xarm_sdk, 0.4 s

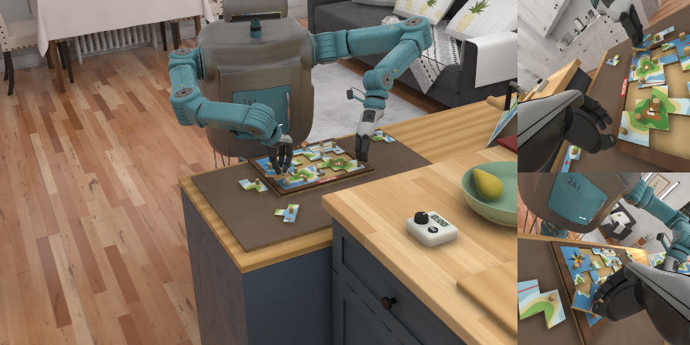R 568 -31 82, 0 0 -100, -67 74 0, 4, tips 16 37 125, 24 56 126, 6 56 126. L 544 229 71, -1 1 -100, -85 53 1, 18, tips 15 -30 125, 24 -63 126, 7 -64 126. Base. Camera 2191 -370 968, -87 15 -48, 20 98 -6
right.set_servo_cartesian([568.1, -30.6, 81.6, -180.0, 0.2, -138.1])
right.set_gripper_position(37)
right.move_thumb(15.8, 36.8, 124.7)
right.move_index(23.9, 56.2, 125.6)
right.move_middle(6.4, 55.9, 126.1)
left.set_servo_cartesian([544.3, 229.0, 70.8, 179.3, 0.0, -121.8])
left.set_gripper_position(158)
left.move_thumb(15.0, -30.4, 124.5)
left.move_index(24.2, -63.1, 125.6)
left.move_middle(6.8, -63.5, 125.6)
base.move(0.0, 0.0, 0.0)

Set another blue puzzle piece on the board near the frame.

right.set_servo_cartesian([526.2, -4.0, 80.6, -180.1, -0.3, -108.1])
right.set_gripper_position(0)
right.move_thumb(15.5, 42.2, 123.2)
right.move_index(23.9, 55.3, 125.5)
right.move_middle(6.2, 51.7, 124.3)
left.set_servo_cartesian([581.9, 258.2, 71.0, 179.7, -0.1, -85.8])
left.set_gripper_position(164)
left.move_thumb(15.1, -30.0, 125.0)
left.move_index(24.2, -63.3, 125.7)
left.move_middle(6.7, -64.0, 125.6)
